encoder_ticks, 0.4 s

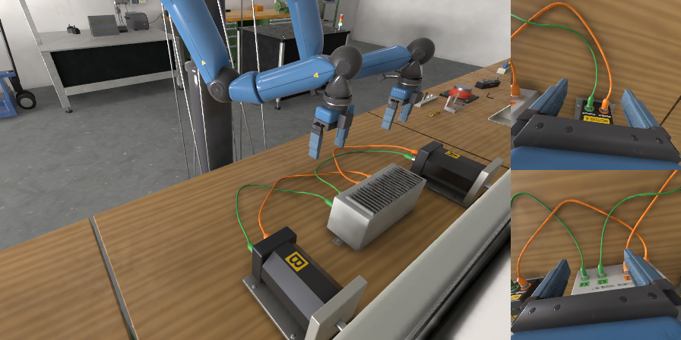R joints -32 20 93 0 -113 32, 473 34 162, 0 0 -100, 0 100 0, 94. L joints 23 14 100 0 -114 -22, 474 380 148, 0 0 -100, 0 100 0, 94. Torso joints 777. Base. Camera 867 -515 546, -64 49 -59, 60 80 2
1680,2277,3108,2050,758,2416,94,2305,2202,3188,2047,754,1793,94,777,0,0,2048

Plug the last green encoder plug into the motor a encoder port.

done
